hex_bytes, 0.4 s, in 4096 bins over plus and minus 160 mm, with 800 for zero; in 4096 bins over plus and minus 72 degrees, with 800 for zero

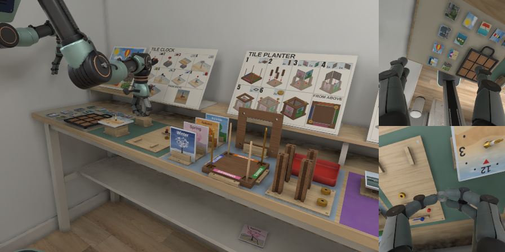R -199 303 1065, 0 100 0, -71 0 71, 13, tips 0 -16 130, 12 14 130, -12 14 130. L -655 162 1366, 0 100 0, 96 0 -26, 126, tips 0 75 145, 12 -74 147, -12 -74 147. Base. Camera 1207, 1 31 95, 100 -4 0

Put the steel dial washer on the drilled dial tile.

AFEAD574D800800800FFF8008008008008008008008008008007F7802800800800000800800800800800800800800800800800800
